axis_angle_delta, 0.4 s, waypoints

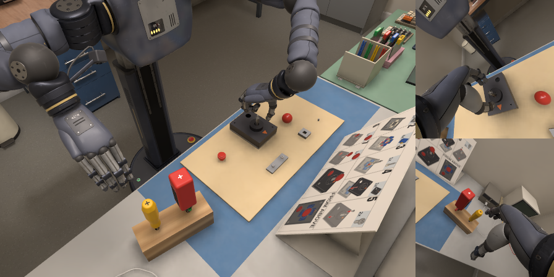R 419 -380 1111, 0 0 -100, 100 0 0, 96, tips 15 -12 123, 21 106 124, 4 106 125, -13 107 122, -28 104 102. L 461 63 960, -1 2 -100, 99 14 -1, 53, tips 15 -13 125, 24 -81 126, 6 -80 125, -10 -40 66, -21 -39 59. Base. Camera 819 -462 1585, -48 42 -77, 70 71 -5

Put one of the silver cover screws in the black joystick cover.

right position: 0.0 0.0 0.0
left position: 0.0 0.0 0.0; gripper: 7.1; thumb: 0.0 2.5 -0.1; index: -0.9 -2.5 -0.2; middle: 0.0 3.5 -4.8; ring: 0.0 0.0 -0.1; little: 0.0 0.0 0.0
base: 0.0 0.0 0.0
